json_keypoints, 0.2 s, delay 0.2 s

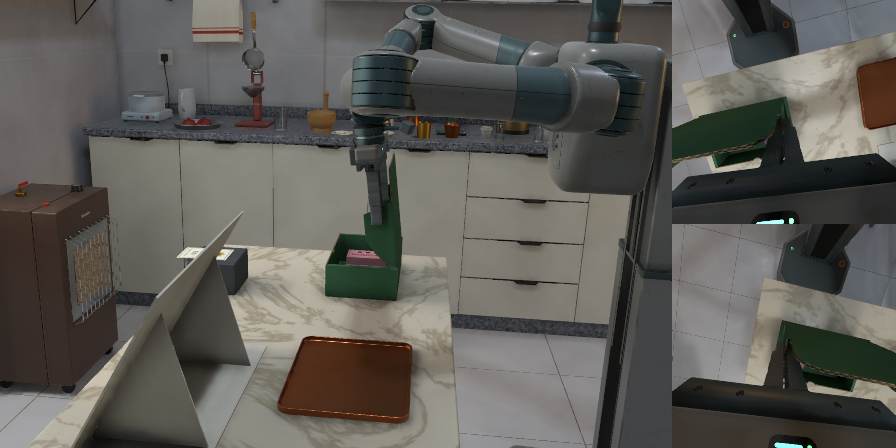R 505 -120 185, -12 -1 -99, -12 99 0, 3. L 495 99 185, -13 0 -99, 3 100 -1, 3. Base. Camera 341 1572 595, 16 -95 -28, -99 -17 2
{"right": {"points": [519.5, -118.7, 304.3, 506.2, -132.1, 185.2, 503.5, -108.9, 185.2]}, "left": {"points": [510.6, 99.1, 304.2, 495.8, 110.4, 185.1, 495.0, 87.5, 185.3]}, "base": [0.0, 0.0, 0.000]}

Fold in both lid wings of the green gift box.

{"right": {"points": [609.2, -116.2, 257.3, 548.2, -132.0, 154.3, 545.5, -106.2, 155.3]}, "left": {"points": [599.9, 103.2, 257.9, 538.1, 113.2, 154.7, 537.6, 87.9, 155.7]}, "base": [-0.1, 0.0, 0.000]}
